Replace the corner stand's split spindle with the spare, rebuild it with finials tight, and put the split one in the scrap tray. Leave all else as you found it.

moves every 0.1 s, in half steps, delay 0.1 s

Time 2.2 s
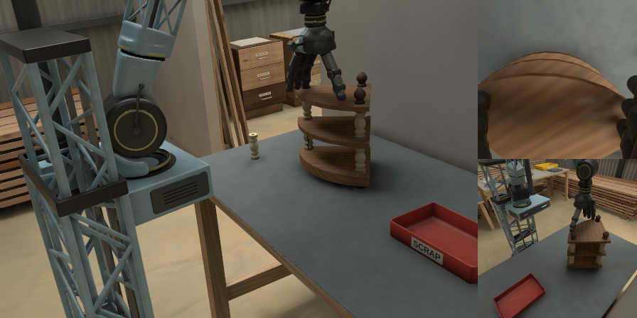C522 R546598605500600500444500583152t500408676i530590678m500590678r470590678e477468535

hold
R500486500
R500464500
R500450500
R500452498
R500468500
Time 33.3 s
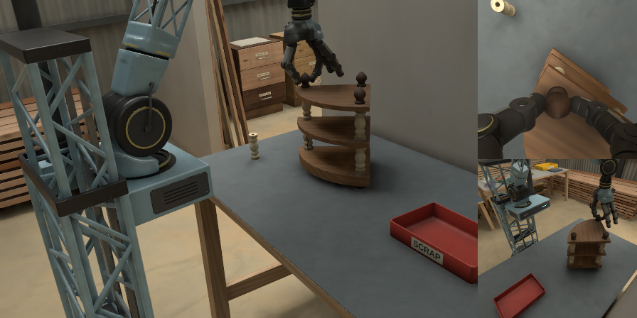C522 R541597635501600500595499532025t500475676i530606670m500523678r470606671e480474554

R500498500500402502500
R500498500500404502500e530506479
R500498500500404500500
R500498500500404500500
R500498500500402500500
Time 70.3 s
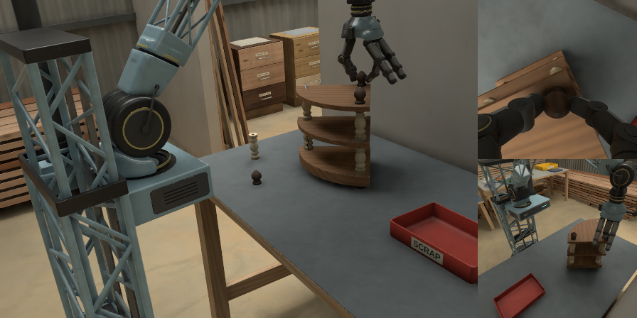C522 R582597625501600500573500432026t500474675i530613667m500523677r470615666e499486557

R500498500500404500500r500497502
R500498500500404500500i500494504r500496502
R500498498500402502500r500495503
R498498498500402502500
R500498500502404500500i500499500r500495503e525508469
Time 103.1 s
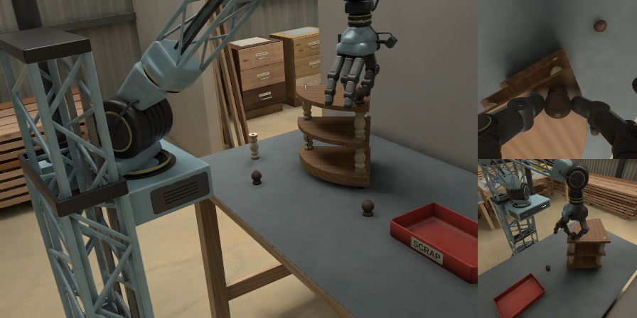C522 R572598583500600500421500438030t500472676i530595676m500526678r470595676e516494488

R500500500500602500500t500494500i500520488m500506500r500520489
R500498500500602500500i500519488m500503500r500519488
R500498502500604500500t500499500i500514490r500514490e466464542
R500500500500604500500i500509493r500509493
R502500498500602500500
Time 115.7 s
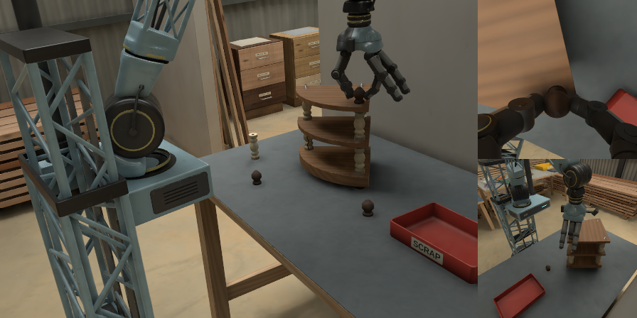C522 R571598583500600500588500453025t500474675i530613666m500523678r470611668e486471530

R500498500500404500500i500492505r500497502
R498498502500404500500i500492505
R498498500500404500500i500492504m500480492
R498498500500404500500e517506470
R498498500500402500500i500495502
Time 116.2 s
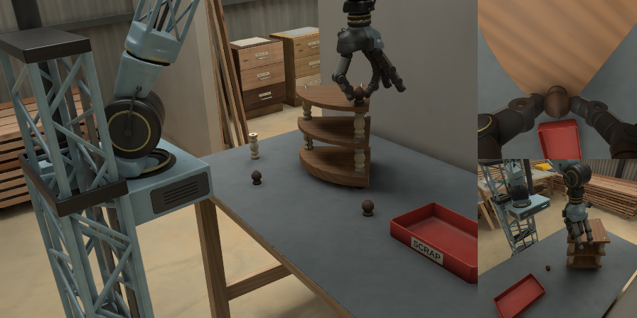C522 R571597583501600500596499526025t500474675i530602673m500523678r470607671e489472524

R498498500500402502500i500496502
R498498500500404502500
R498498500500402500500
R498498500500400500500
R498498500500400500500e521514466
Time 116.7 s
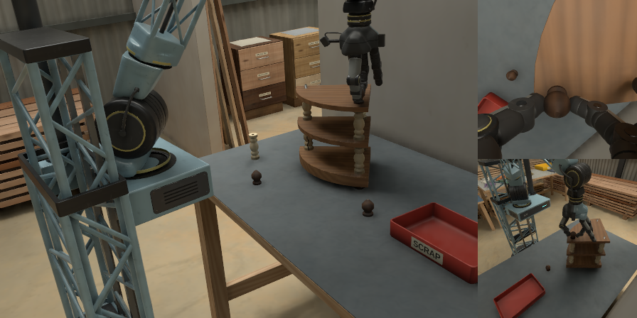C522 R571597583500600500536500593025t500474675i530595676m500523678r470607671e493474517

R500498500500400500500
R500498500500400500500
R500498500500400500500
R500498500500400500500
R500498498500400500500e530522457
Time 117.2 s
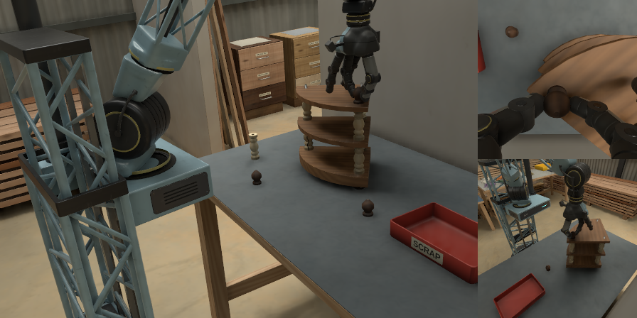C522 R571597583501600500451500587025t500474675i530594677m500523677r470607671e499478509

R500498498500398500500
R502498498502398500500
R500498498500396500500
R500498498500396500500
R502498498500398500500e538540454
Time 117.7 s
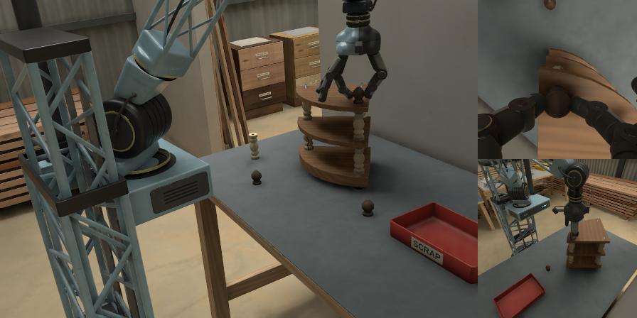C522 R571597583501600501403501526025t500475675i530594677m500523678r470607671e506484498

R502498498500400500500
R502498498500400500500
R502498500500404500500t500510497m500484494
R502498500500434500500t500504499m500494498
Rt500499500m500501500
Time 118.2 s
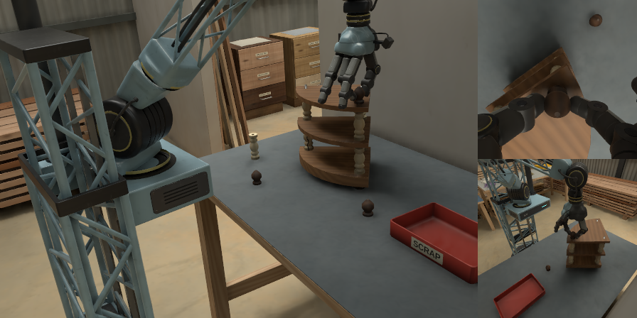C522 R571597583500600500424501435025t500474675i530594677m500523678r470607671e515494488

hold
R498500500500506500500t500499500
R498500500500536500500t500499500m500500499
R498500500500572500500t500497500m500502500
R500500500500596500500t500493500i500509496m500506500r500505497e467460535
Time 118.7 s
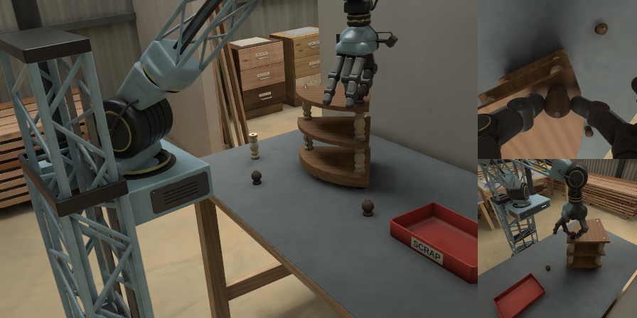C522 R571597583500600500427500432029t500473676i530594677m500525678r470607671e515494487

R500500500500600500500t500492500i500517491m500507500r500510493
R500500500500602500500t500495500i500517490m500505500
R498498502500604500500t500499500i500516490m500502500r500508494
R500498500500604500500i500514490r500506495
R502498498500602500500i500511491r500505495e470472539
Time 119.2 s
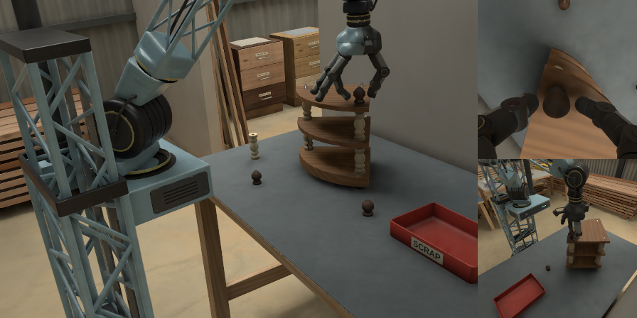C522 R571597583501600500401501511043t500465676i530612667m500532678r470617664e506484498

R500500500500602500500i500507494r500505496
R498500500498600500500r500505496
R500500502498600500500i500502498r500507494
R500498500500600500500i500501499
R500500500500600500500e477486530
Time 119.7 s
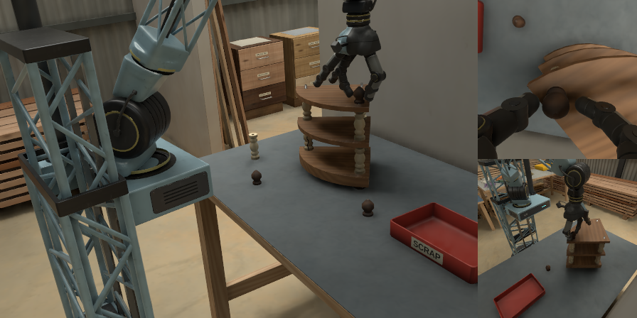C522 R571597583501600500446501584043t500466676i530624658m500532678r470622659e499478508

R500500498500600500500
R500500500500600500500
R500498500500600500500
R498498500500598500500
R502500500500598500500
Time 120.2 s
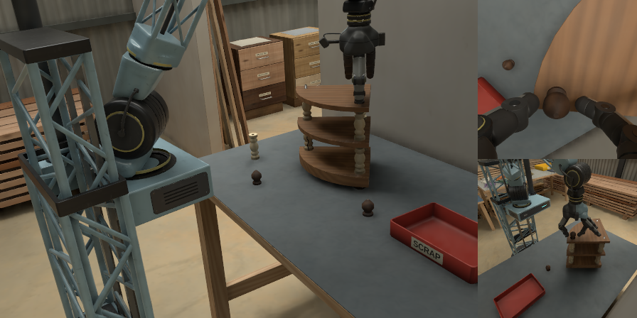C522 R571597583500600500531500595043t500466676i530625657m500532678r470625657e493474517

R502500500500596500500e488494523
R500500500500596500500
R500500498500596500500
R500500500498596500500
R498500500498596500500
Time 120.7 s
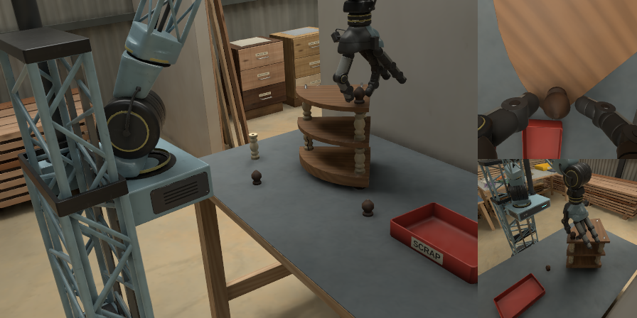C522 R571597583500600500592500539043t500466676i530625657m500532678r470625657e490472523

R500500500500596500500
R500500500500596498500e488496517
R500500500500596500500
R500500500500596500500
R500500500500596500500t500501500
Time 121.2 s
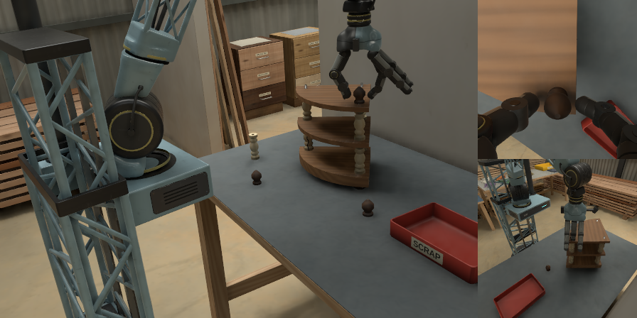C522 R571597583500600500594500465043t500466676i530625657m500532678r470625657e487471529

R498498500500596500500t500502500m500498500
R498500500500596500500t500506499i500496503m500492498r500498502
R500500500498576500500t500501500i500501500m500500501r500500499
R500500500498540500500t500505499i500498502m500494499r500499501
Rt500498500i500502498m500503501r500502498
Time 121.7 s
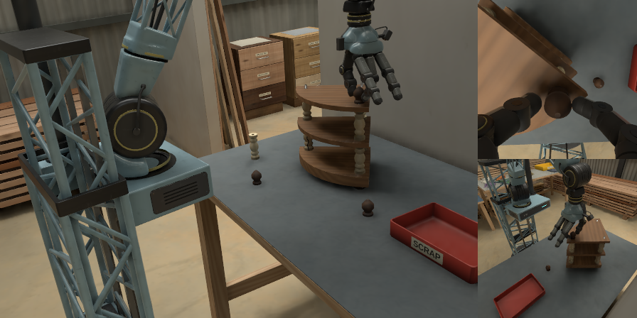C522 R571597583500600501532501405035t500469675i530622659m500528677r470624658e484471535

Ri500501499
Rm500503501r500503497
Rt500501501m500499501r500502498
R500500498t500505500m500496500
R500498496500500498500t500509500m500495500
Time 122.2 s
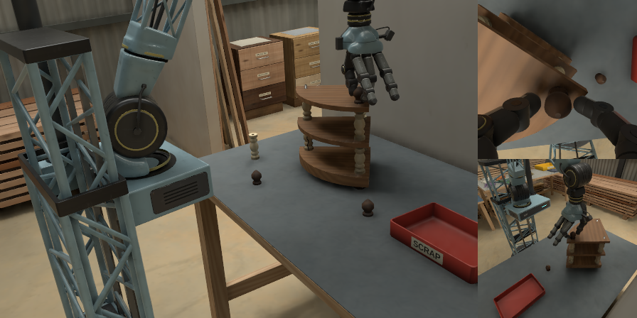C522 R571597583500600500527500404038t500468675i530624657m500530678r470622659e484471535

Rt500505500m500494500
Rt500499500m500495500
Rt500501500m500499500
R500500498500494500500t500507498i500497502m500492497r500501499
R500500500502462500500t500513496i500494505m500485494r500497502e507500485
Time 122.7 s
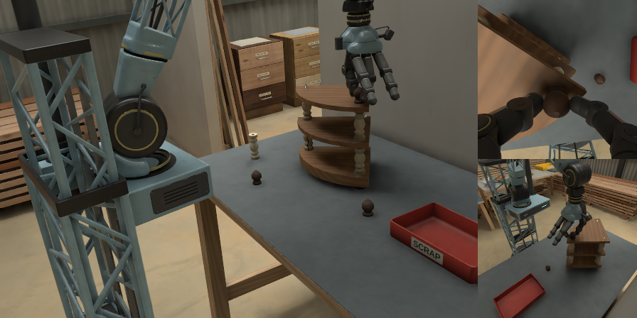C522 R571597582501600500527500404029t500472676i530624657m500524678r470622659e483470535

R500500500500430500500t500515495i500492506m500481492r500493506
R500500498500410500500i500492506m500481493r500492506
R500498500500406500500t500514495i500492506m500481493r500494504
R500498500500404500500i500492505r500495503
R500498500500404500500i500492505r500493504
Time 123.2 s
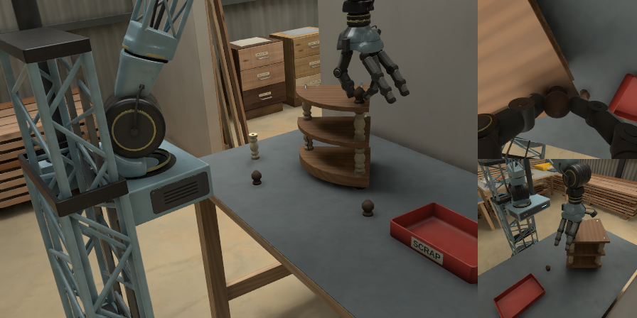C522 R571597583501600500575500434025t500474675i530614664m500523677r470612667e485471531

R500498500500402500500i500492505r500492505e515504472
R500498500502402500500i500493504r500492505
R500498500502404502500i500494504r500493504
R498498500500404500500i500494504
R500498500500404500500i500494503
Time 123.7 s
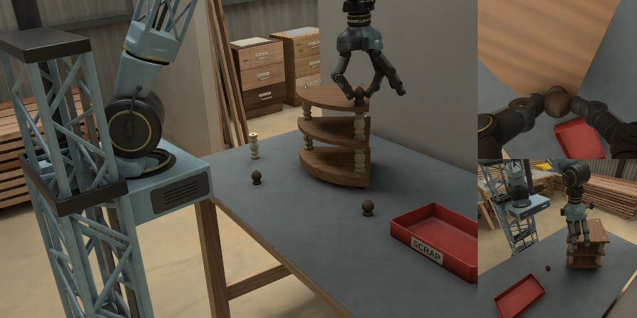C522 R571597583501600501599499512025t500475675i530603671m500523678r470602674e488471525

R498498500500404500500i500493504r500498501
R500498500500404500500
R498498500500404500500e519510470
R498498500500402500500
R498498500500400502500
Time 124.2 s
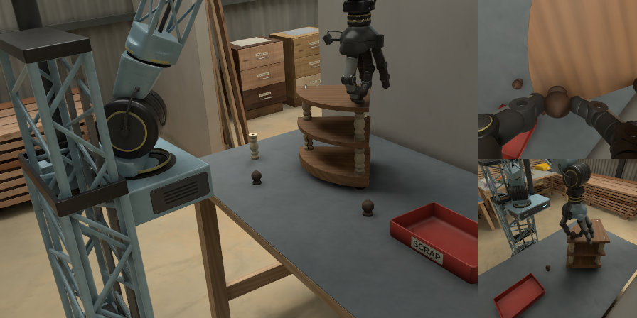C522 R571597583501600501557499582025t500475675i530596676m500523678r470599675e491473519

R498498500500400500500
R498498500500400500500
R498498500500400500500e524516463
R500498500500398500500
R500498500500398500500
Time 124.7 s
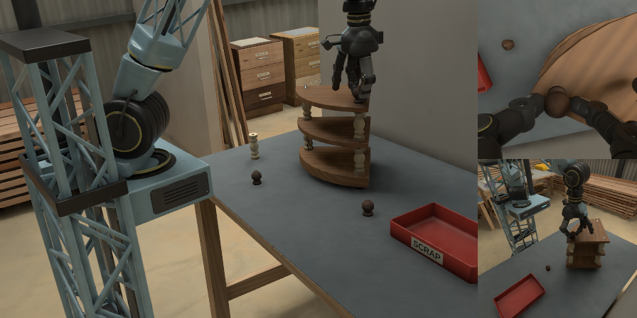C522 R571597583500600500474500597025t500475675i530595676m500523678r470599675e497476511

R500498500500400500500
R500500500500400500500
R500498500500398500500e530526457
R500498498500396500500
R500500498500396500500
